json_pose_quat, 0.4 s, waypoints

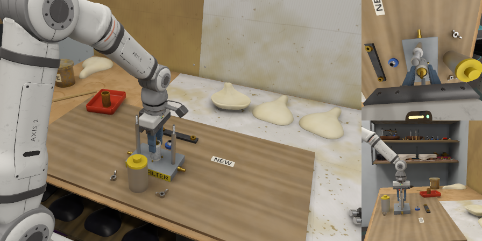R 493 -80 90, 0 0 -100, -100 1 0, 32. Base. Camera -181 -424 657, 79 31 -54, 38 -92 3
{"arm": {"position": [0.493, -0.080, 0.090], "rotation": [0.000, -0.702, 0.712, -0.001], "gripper": 0.032}, "base": [0.000, 0.000, 0.000]}

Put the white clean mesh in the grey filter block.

{"arm": {"position": [0.493, -0.080, 0.091], "rotation": [0.001, -0.702, 0.712, -0.001], "gripper": 0.045}}
